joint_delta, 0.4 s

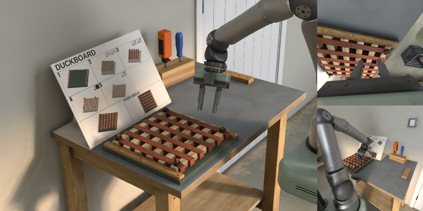R joints -79 22 -72 122 53 67 50, 388 211 103, -11 43 -90, -95 -30 -2, 39. Torso joints 413. Base. Camera -463 1446 897, 58 -67 -46, -77 -64 -4

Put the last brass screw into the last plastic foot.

R631531501449346520272500
